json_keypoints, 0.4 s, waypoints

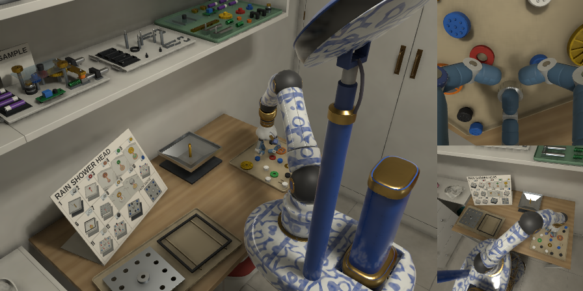R 451 -357 42, 0 0 -100, 88 47 0, 20, tips 0 -19 132, 16 9 132, -15 9 132. Base. Camera -332 851 1118, 53 -61 -59, -76 -65 -2
{"arm": {"points": [451.4, -357.4, 161.6, 433.6, -366.8, 41.6, 469.3, -347.9, 41.6], "thumb": [0.0, -18.5, 132.3], "index": [15.8, 8.8, 132.3], "middle": [-15.4, 9.1, 132.4]}, "base": [0.0, 0.0, 0.000]}

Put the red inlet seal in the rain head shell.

{"arm": {"points": [445.4, -363.0, 161.8, 419.7, -376.4, 41.7, 471.3, -349.0, 41.8], "thumb": [0.0, -27.9, 132.4], "index": [23.4, 13.6, 132.0], "middle": [-24.1, 13.9, 132.1]}, "base": [-0.1, 0.1, 0.000]}
